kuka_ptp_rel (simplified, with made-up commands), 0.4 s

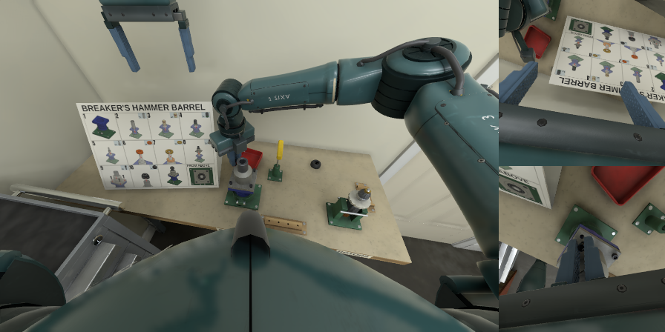R joints 99 4 -108 82 -81 73 41, 459 47 151, 4 1 -100, 57 -82 1, 8. L joints 130 30 -113 77 -57 97 -138, 499 185 407, 0 0 -100, 0 100 0, 110. Torso joints 400. Base. Head 0 50. Camera 107 1 543, 64 0 -77, 0 -100 0

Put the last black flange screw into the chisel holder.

R: PTP_REL {A1 0.81, A2 4.29, A3 -2.33, A4 10.14, A5 -11.09, A6 -9.70, A7 9.08}
R: GRIP(0.3)
L: PTP_REL {A1 -0.05, A2 0.03, A3 -0.01, A4 -0.07, A5 -0.02, A6 0.00, A7 -0.09}
